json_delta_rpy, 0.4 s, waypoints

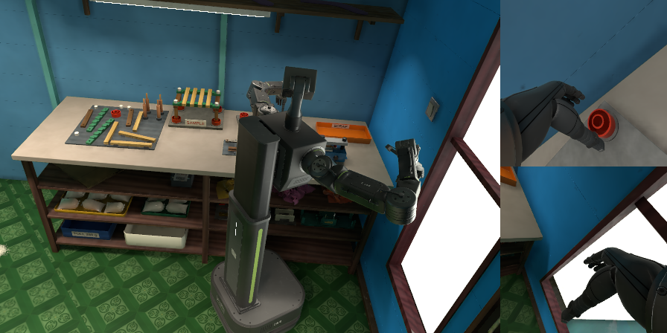R 451 -300 276, 0 0 -100, 100 0 0, 81, tips 13 -10 103, 18 89 104, 3 90 105, -11 90 102, -24 88 86. L 505 695 94, 3 -1 -100, -50 -86 -1, 76, tips 13 6 105, 18 -83 105, 3 -83 105, -11 -83 102, -23 -81 89. Base. Camera -772 -1026 1184, 43 68 -59, 87 -48 8

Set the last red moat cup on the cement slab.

{"right": {"position": {"x": -0.1, "y": 0.0, "z": 0.1}}, "left": {"position": {"x": -10.7, "y": -11.6, "z": 97.3}, "rotation": {"roll": -0.1, "pitch": 0.1, "yaw": 0.0}, "thumb": {"thumb_x": 0.0, "thumb_y": 0.6, "thumb_z": 0.0}, "index": {"index_x": -0.1, "index_y": 0.4, "index_z": -0.1}, "middle": {"middle_x": 0.1, "middle_y": -0.3, "middle_z": 0.0}, "ring": {"ring_x": 0.1, "ring_y": -0.4, "ring_z": -0.3}, "little": {"little_x": -0.5, "little_y": -2.4, "little_z": -1.3}}, "base": {"forward": 0.1, "left": -0.2, "turn_left": 0.0}}
